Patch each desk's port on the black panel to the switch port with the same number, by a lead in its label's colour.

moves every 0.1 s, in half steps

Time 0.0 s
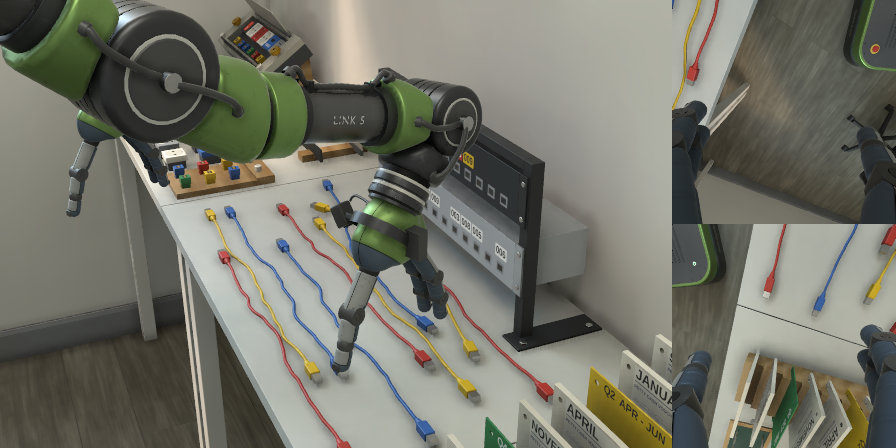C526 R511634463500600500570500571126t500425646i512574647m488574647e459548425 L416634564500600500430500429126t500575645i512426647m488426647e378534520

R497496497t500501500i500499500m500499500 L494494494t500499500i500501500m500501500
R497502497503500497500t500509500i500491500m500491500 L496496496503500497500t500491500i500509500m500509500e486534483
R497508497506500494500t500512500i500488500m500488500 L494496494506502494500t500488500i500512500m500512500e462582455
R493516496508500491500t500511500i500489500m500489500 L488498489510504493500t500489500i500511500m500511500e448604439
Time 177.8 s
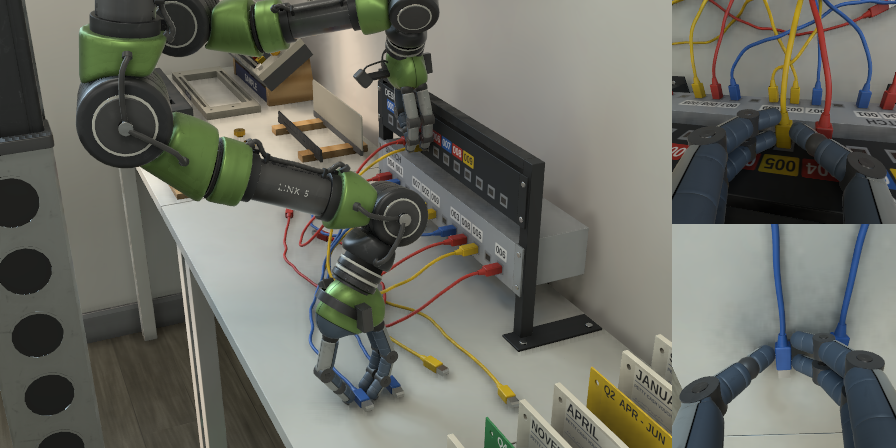C526 R503676496508599493588497547013t500484646i512514647m488513647e440579491 L528629595511599487473515595009t500513644i512488646m488486647e441577595

Rt500501500i500495500m500499500 L473464496498504487500t500506502i500493501m500496500
R499504501i500494499 L442460497498498482500i500497500
Rt500506498i500496499m500494498 L415466502497486480500t500501500i500499500m500499500
Rt500514494i500492496m500489495 L398480516494474483500
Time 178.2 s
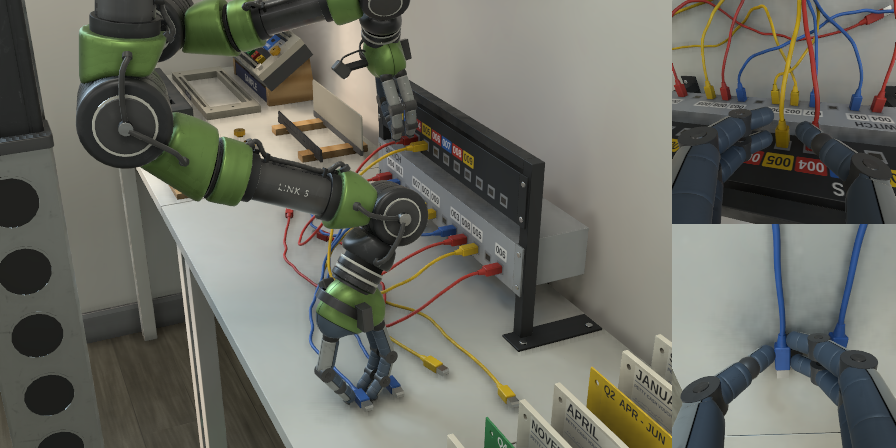C526 R503676496508599493588497547010t500484646i512511647m488512647e440579491 L520623594521597487473519595019t500519646i512483646m488483646e429580596

R497500500t500521491i500488494m500484493 L396492533493464487500
R496478501500498497500t500521491i500487494m500484493 L405502556491460492500t500499500
R494452503503494494500t500519491i500486494 L416508572494458494500
R489428509504482490500 L425512586494458497500
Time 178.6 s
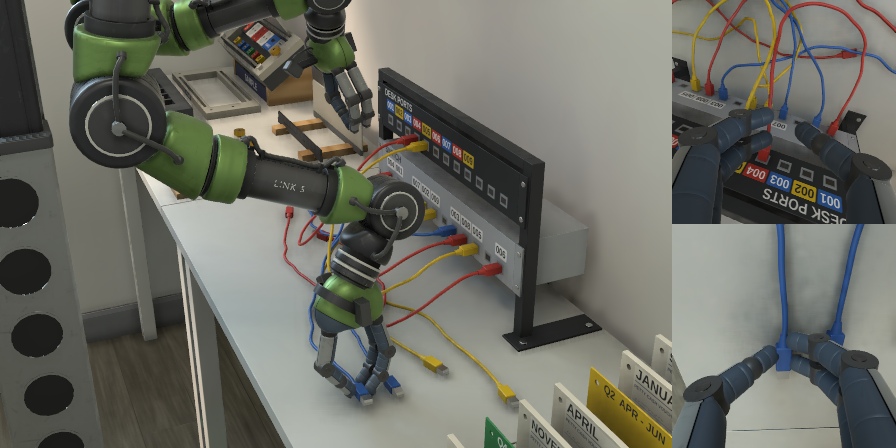C526 R502673496509599493587495549007t500487645i512510646m488511647e437579491 L503622603530595488454525585018t500518645i512483646m488483646e409581598

R483416514504472487500 L430514593496458499500
R479414519505464486500 L432514596496458499500
R478416520507460484500 L435514596497458500500
R478418520507458484500 L438514593496458501500
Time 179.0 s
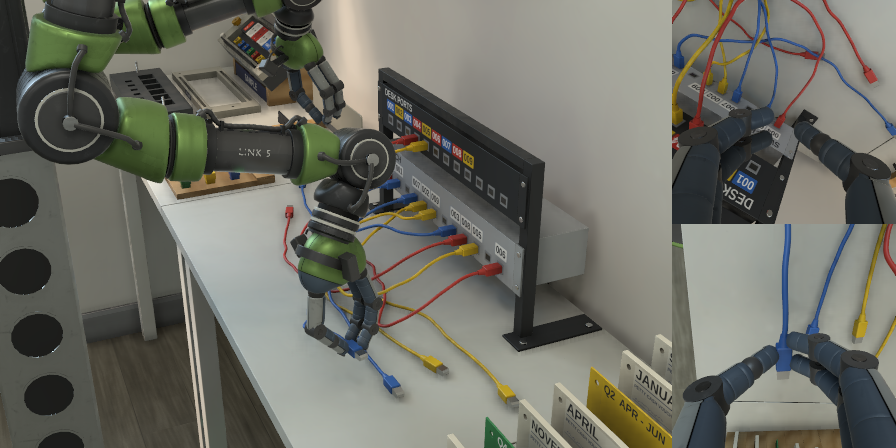C526 R500658500518598500575486564007t500487645i512511646m488512647e425575484 L491625620534594493433529569018t500518645i512483646m488483646e400579595

R478420520504458484500 L441514590497458503500
R482424524505458486500 L444518587496458504500
R485428530505458486500 L445524583496458504500
R489434537507458487500 L449532576494458503500
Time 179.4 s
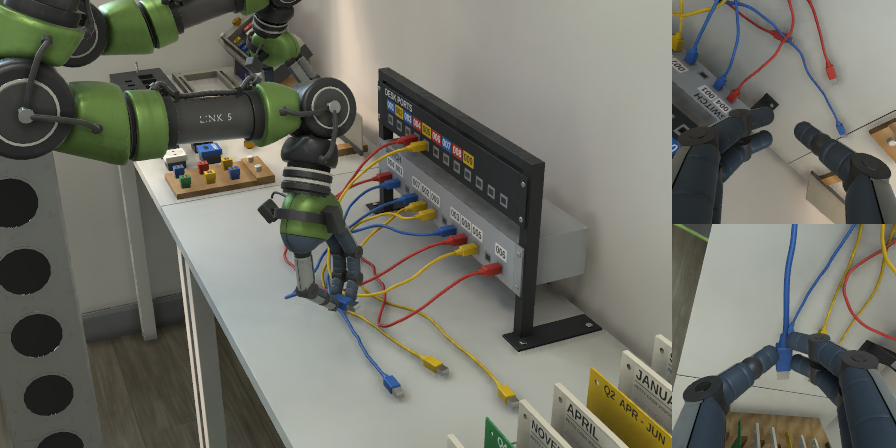C526 R496644504526596509554478581007t500487645i512511646m488512647e416569474 L480628636533594499418529548018t500518645i512483646m488483646e400579590

R494440544505458489500 L453538572494460503500
R501448551504458490500 L456548566494460503500
R505456561504458493500 L457556562496462504500
R514466572503456494500 L463560550497466503500
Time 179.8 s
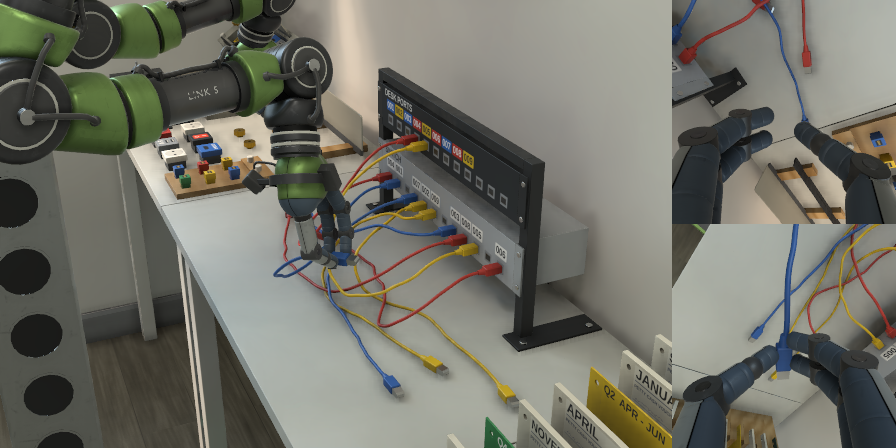C526 R496634513529594519530473592007t500487645i512511646m488512647e419567465 L472636648531595503408530525018t500518645i512483646m488483646e404579588

R518474582501456496500 L471556539499472501500
R524482590500456497500 L482536522500482500500
R527486596500456497500 L490518510
R530490598500456497500
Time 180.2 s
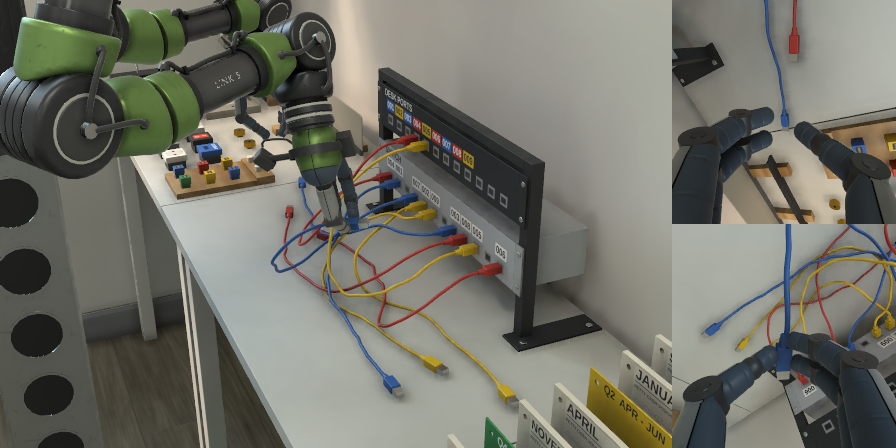C526 R499630527525593526506472596007t500487645i512511646m488512647e431572465 L468644654530595506405529513018t500518645i512483646m488483646e406580588

R530490598499456499500
R530490601496456499500
R533490604496456499500
R535490608494456500500
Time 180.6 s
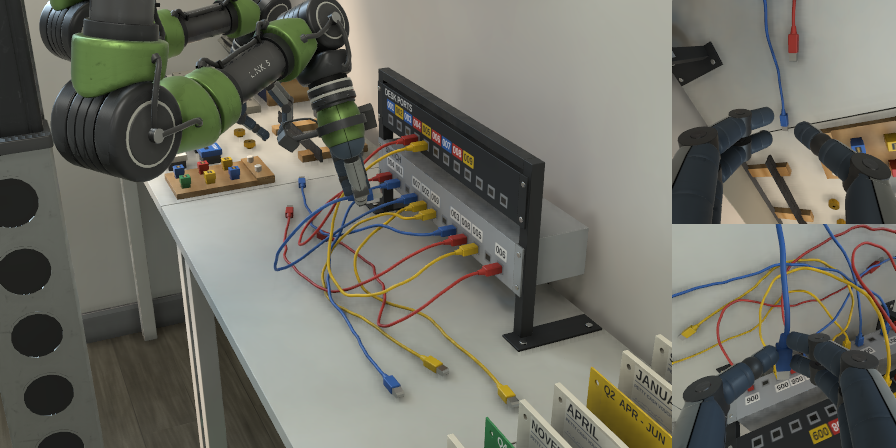C526 R505628548517594530476474594007t500487645i512511646m488512647e443578476 L468644654530595507405529513018t500518645i512483646m488483646e406580588

R537490608493458502500
R544492601490464504500
R555498589489474506500
R566502572487486510500 L499498499
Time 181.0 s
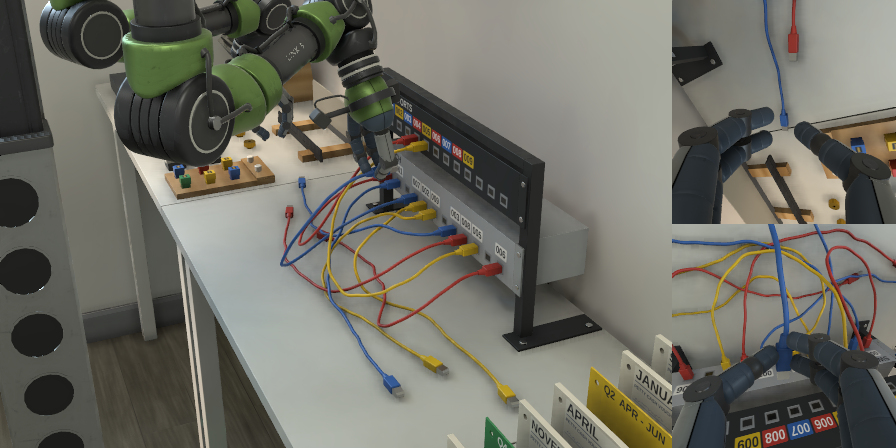C526 R513627566508596527456479587007t500487645i512511646m488512647e455581494 L468644654530595507405529513018t500518645i512483646m488483646e406580588

R569506555486498512500
R567508540485506513500
R560508527486508512500
R540504513492506509500
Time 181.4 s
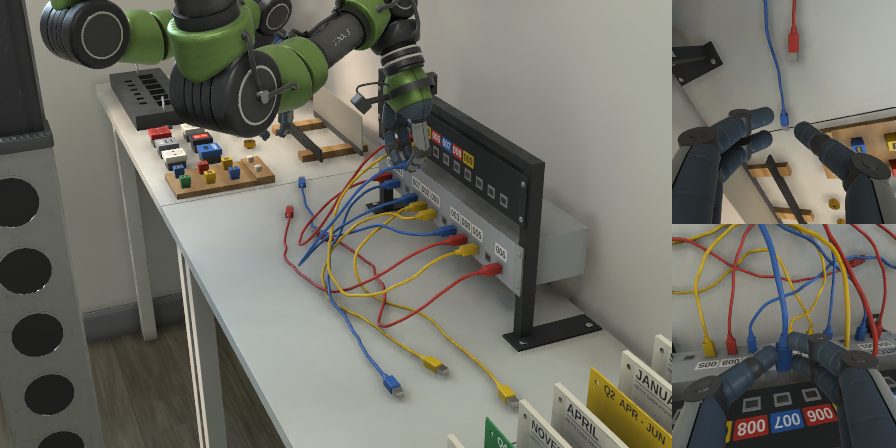C526 R525629575501598518458484589007t500487645i512511646m488512647e467579511 L468644654530595507405529513018t500518645i512483646m488483646e406580588

R517502503496504504500
R501500499
hold
hold
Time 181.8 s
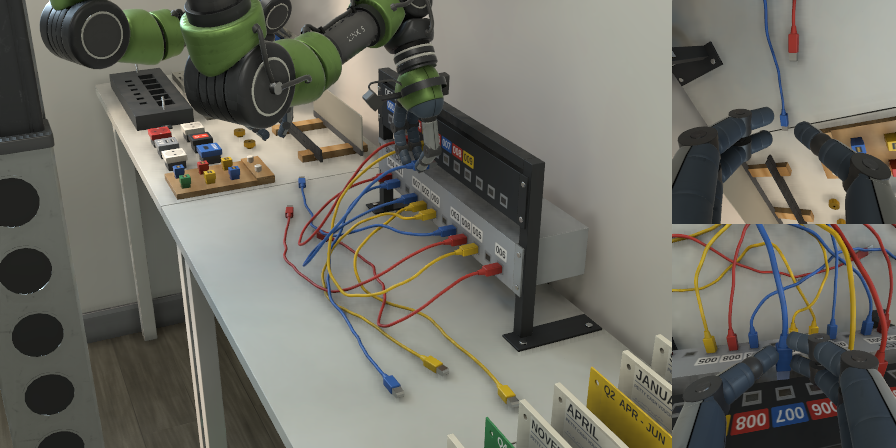C526 R528629576499599516459485590007t500487645i512511646m488512647e470578513 L468644654530595507405529513018t500518645i512483646m488483646e406580588

hold
hold
L501500499
hold
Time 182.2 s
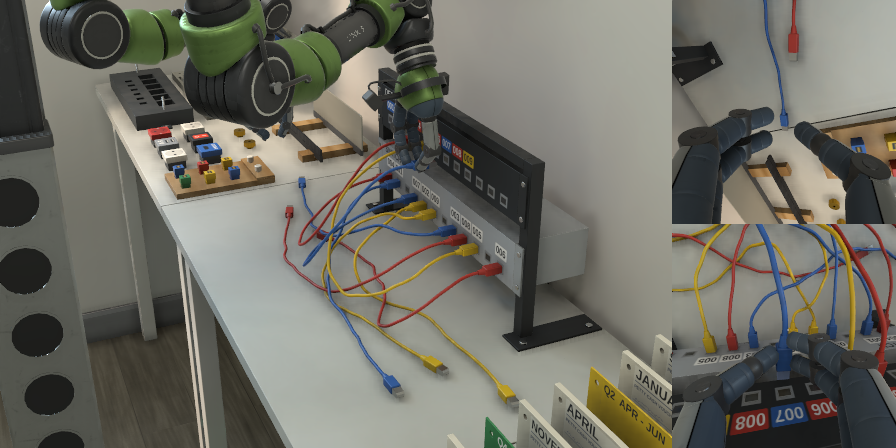C526 R528629576499599516459485590007t500487645i512511646m488512647e470578513 L468644654530595507405529513018t500518645i512483646m488483646e406580588

L500498497
hold
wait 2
R504498499499496496500
R508498500498490493500
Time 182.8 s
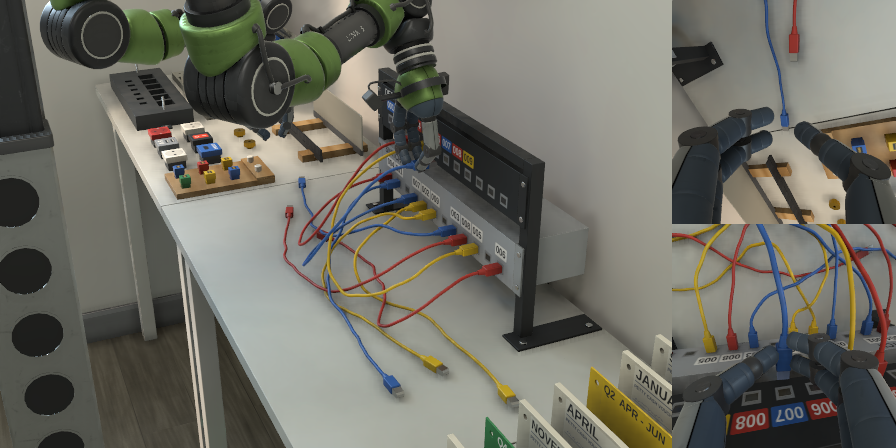C526 R528629576500599516459485590007t500487645i512511646m488512647e470578513 L468644654530595507405529513018t500518645i512483646m488483646e406580588

R514498503498488493500
R518498504500490494500
R521498507
R521498507
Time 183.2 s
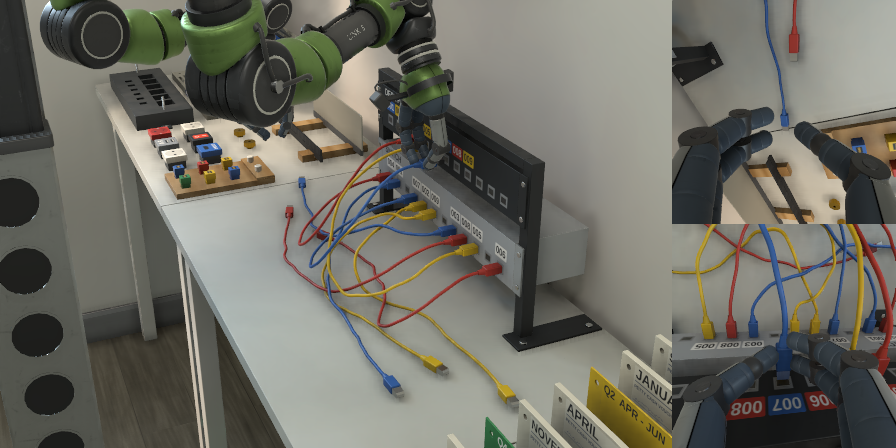C526 R531629577502599516453487587007t500487645i512511646m488512647e470578514 L468644654530595507405529513018t500518645i512483646m488483646e406580588

R521498507
R521500507
R524498507
R526498508
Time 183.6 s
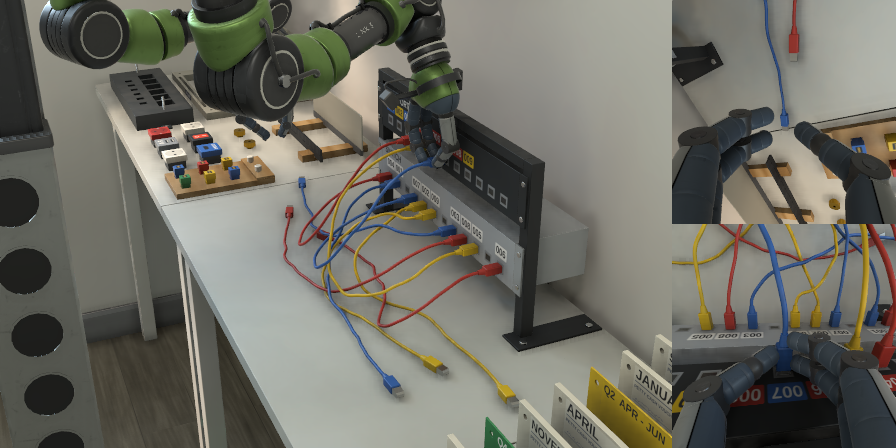C526 R534629578502599515453487587007t500487645i512511647m488512647e473577517 L468644654530595507405529513018t500518645i512483646m488483646e406580588

R523498505
hold
L503500500
hold
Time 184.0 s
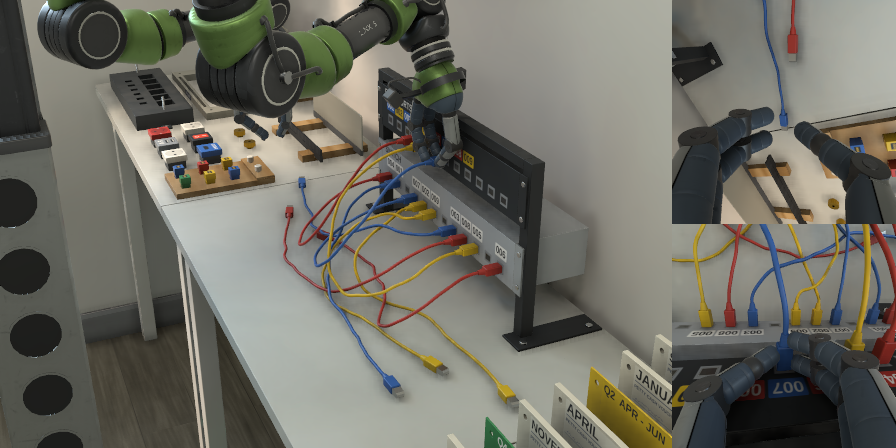C526 R535629578501599515452487587007t500488644i512511647m488512647e474576518 L467644654531595507405530513018t500518645i512483646m488483646e406580588

R509500503
R503500500
R499500499
R493500496
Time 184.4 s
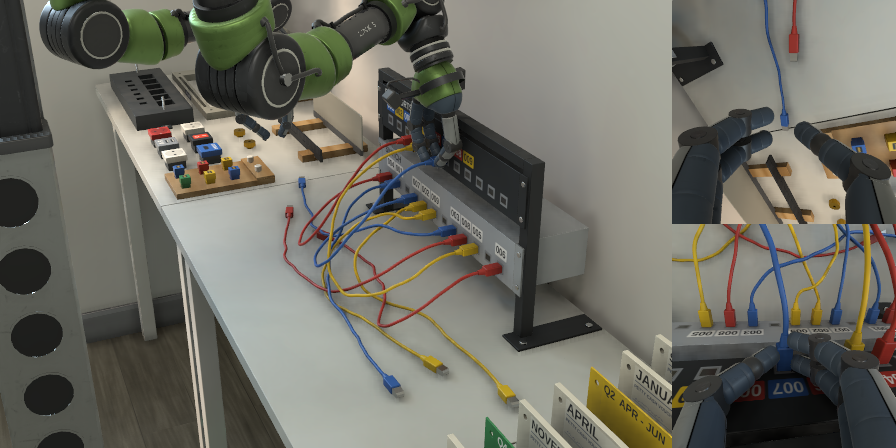C526 R535629578502599516453487587007t500488644i512511647m488512647e473577517 L468644654530595507405529513018t500518645i512483646m488483646e406580588

hold
hold
hold
hold
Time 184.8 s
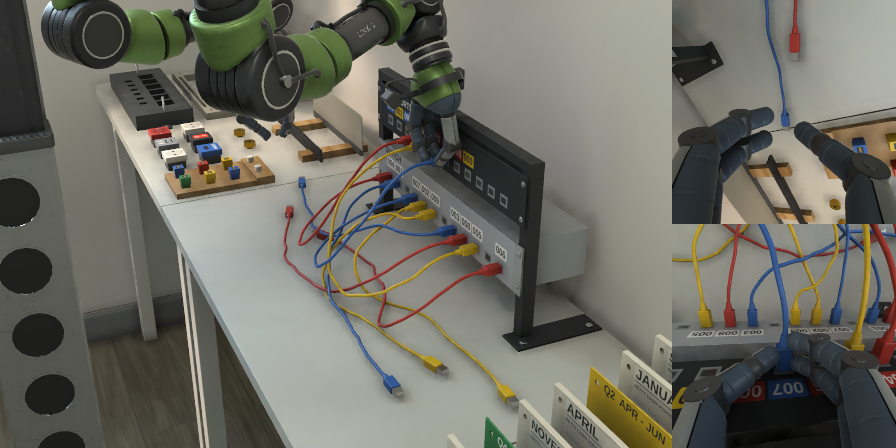C526 R535629578502599516453487587007t500488644i512511647m488512647e472577516 L468644654530595507405529513018t500518645i512483646m488483646e406580588

Rt500516493i500487494m500485493
R497500497t500507497i500495497m500493496
R499500499t500498500i500503499m500502499
R497496497t500495501i500506500m500505499
R489478495504496496500t500494501i500506501m500505500
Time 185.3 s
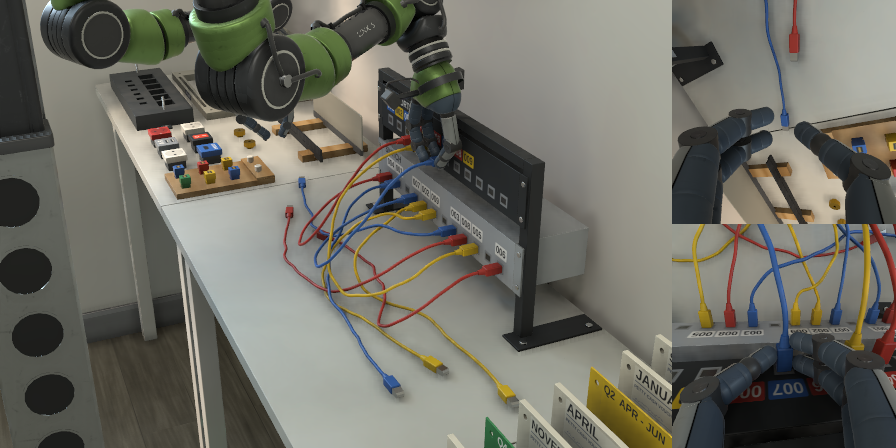C526 R535629578502599516453487587013t500484645i512514646m488515646e472577516 L468644654530595507405529513018t500518645i512483646m488483646e406580588

R477462486510494490500t500495501
R458460465517500483500t500498500i500502500m500501500
R441468446521512481500
R434480428522524485500t500501500
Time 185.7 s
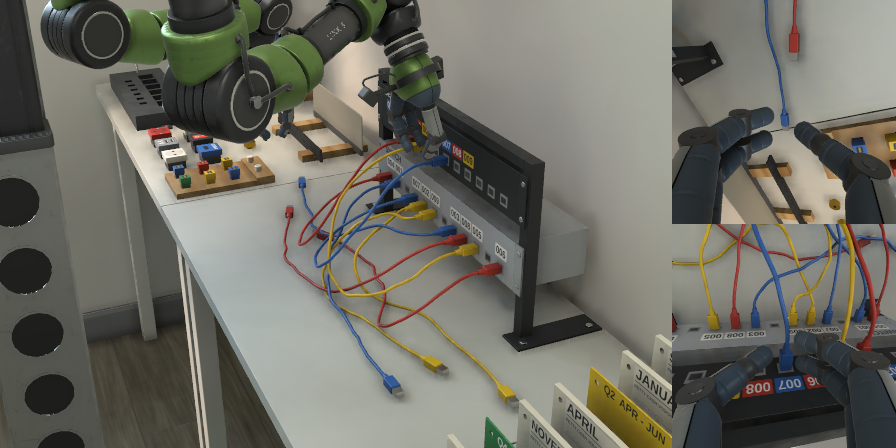C526 R529623574511597524452484586019t500481645i512517646m488517646e464580506 L468644654530595506405529513018t500518645i512483646m488483646e406580588

R436490419522534491500
R450500413518540495500
R464506410514542500500
R478508407511542503500
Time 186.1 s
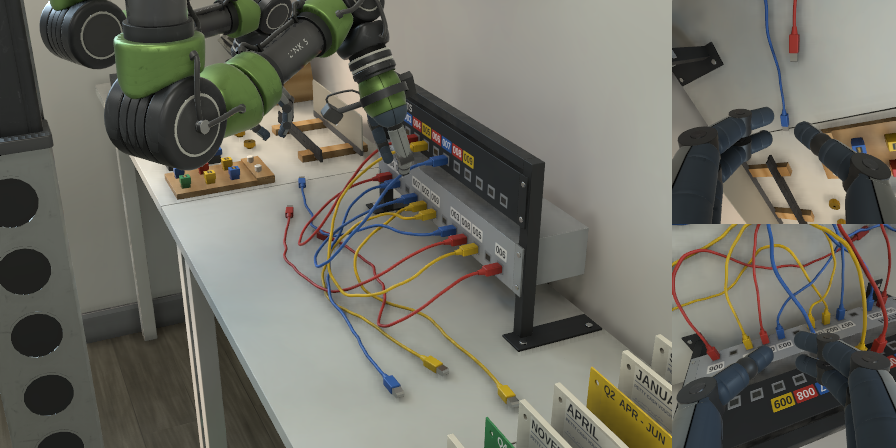C526 R519622557522592532475474593018t500482645i512517646m488517646e452580489 L468644654530595507405529513018t500518645i512483646m488483646e406580588

R484510407510542504500
R488512405510542504500
R490514407509544503500
R490514407507544504500
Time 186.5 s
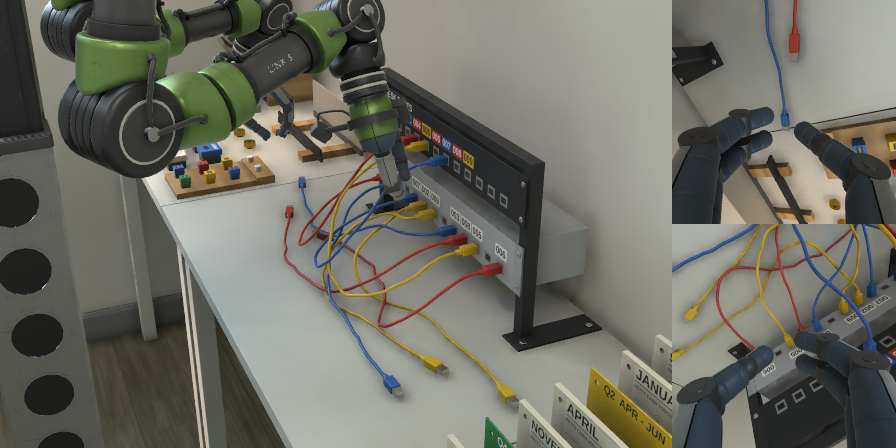C526 R518625540528591531501467595018t500482645i512517646m488517646e441578480 L468644654530595507405529513018t500518645i512483646m488483646e406580588

R490512410506544503500
R490512410506544503500
R490516412504544504500
R491522420504542504500
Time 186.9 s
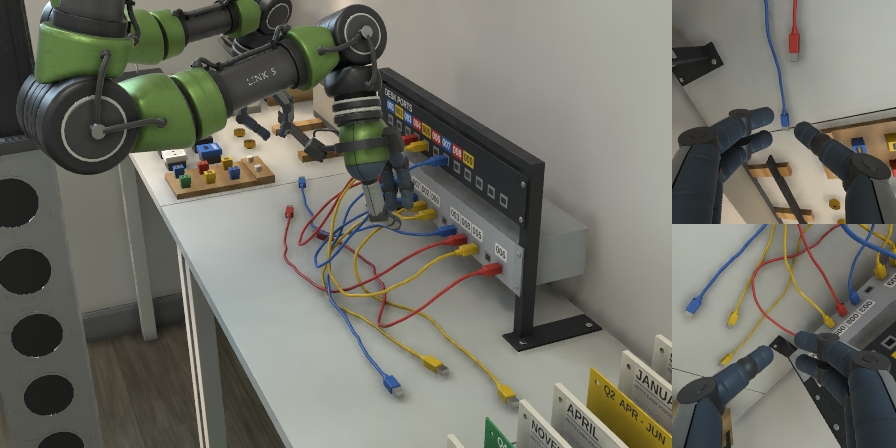C526 R516627523534591526527464589018t500482645i512517646m488517646e431576478 L468644654530595507405529513018t500518645i512483646m488483646e406580588

R493528427504542504500
R492536437506542506500
R493540444504542507500
R495548453504540510500
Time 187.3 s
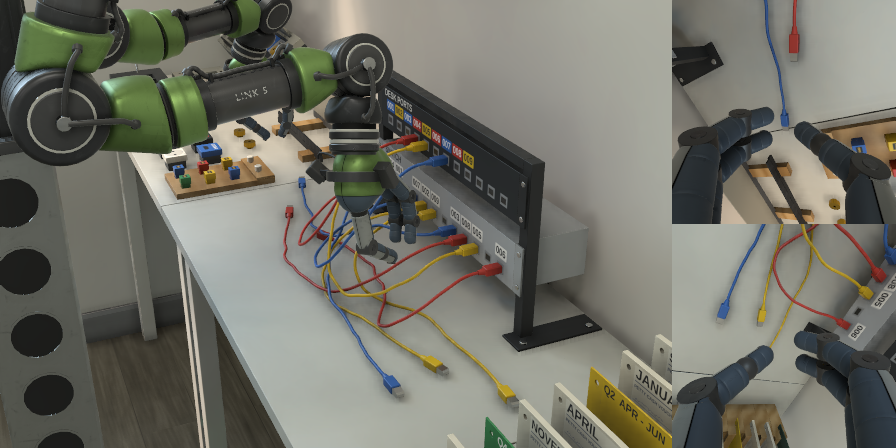C526 R516633513536591521548463580018t500482645i512517646m488517646e425574482 L468644654530595507405529513018t500518645i512483646m488483646e406580588

R495552459504540510500
R495558468504540513500
R497560472503538514500
R497560475502536516500
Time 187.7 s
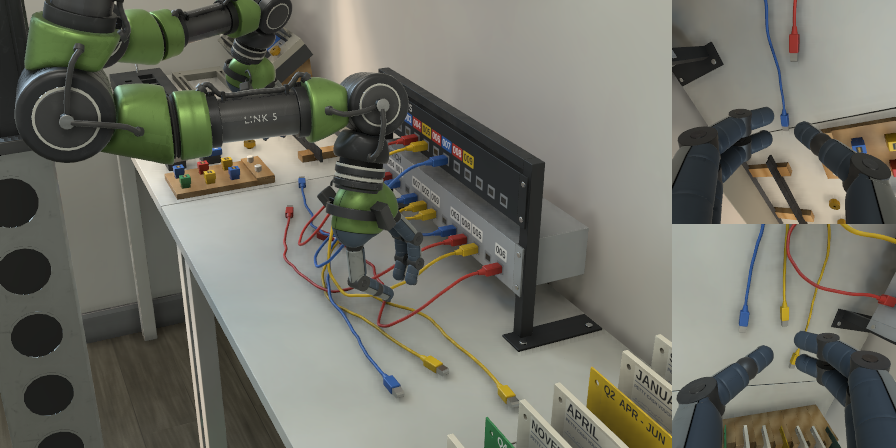C526 R515644506533593514571466562018t500482645i512517646m488517646e426575487 L468644654530595507405529513018t500518645i512483646m488483646e406580588

R497560477500536517500
R497556477500534520500
R497554480499532521500
R500546483499528521500
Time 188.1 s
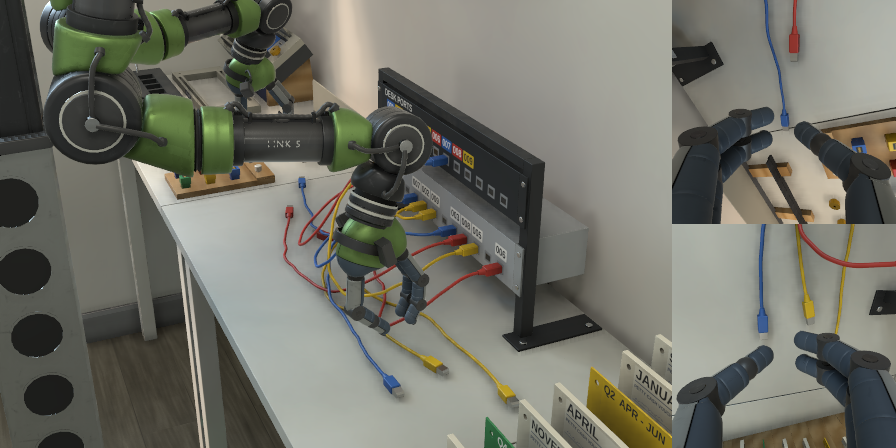C526 R514655502524597507586476545018t500482645i512517646m488517646e432578491 L468644654530595507405529513018t500518645i512483646m488483646e406580588

R500538486499524518500
R498522490499514513500
hold
R499502499499502501500
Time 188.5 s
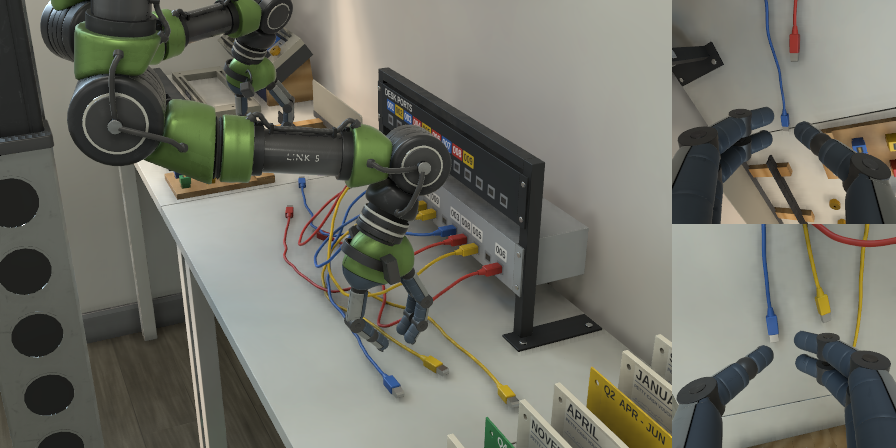C526 R514659501517598505591482538018t500482645i512517646m488517646e438579493 L468644654530595507405529513018t500518645i512483646m488483646e406580588

hold
hold
R497520503494500503500t500498500i500502500m500502500
R495540509489500509500
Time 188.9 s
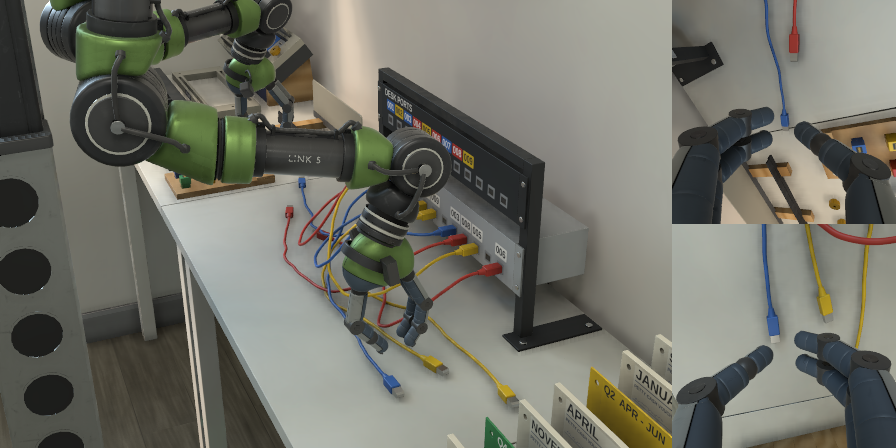C526 R514660501517599504591483538019t500482645i512518646m488517646e439579492 L468644654530595507405529513018t500518645i512483646m488483646e406580588

R495558511485500513500
R495562511483500514500
R495558509486500512500
R496546504
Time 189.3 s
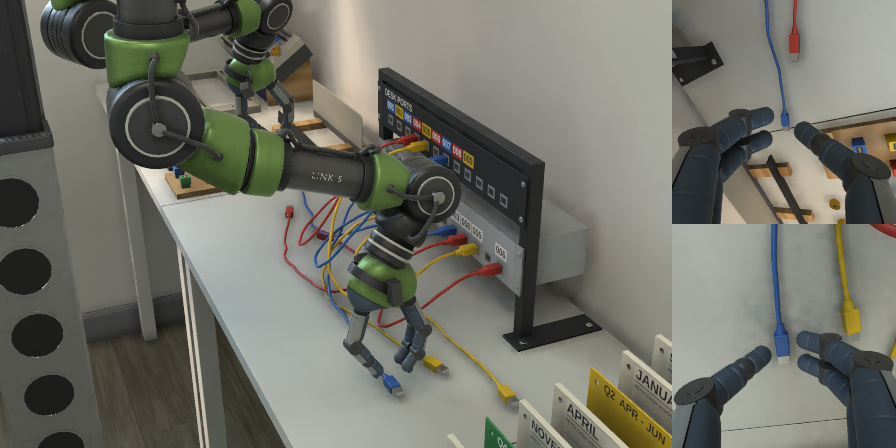C526 R513671503509599494592494539022t500480645i512519646m488519646e448580493 L468644654530595507405529513018t500518645i512483646m488483646e406580588

R497534503496500501500
R497526500
hold
R499506499
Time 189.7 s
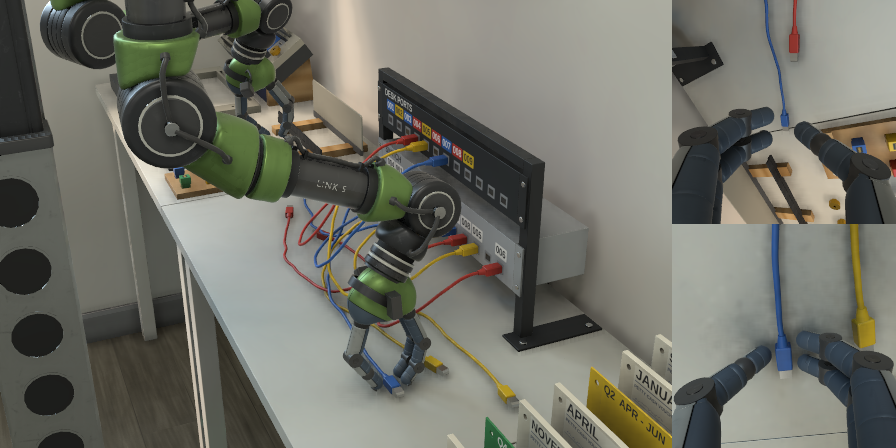C526 R513676503508599492592496539022t500480645i512519646m488519646e451581494 L468644654530595507405529513018t500518645i512483646m488483646e406580588

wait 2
R500502497t500504500i500496500m500496500
hold
Rt500504500i500496500m500495500
R500502500t500504500i500496500m500495500
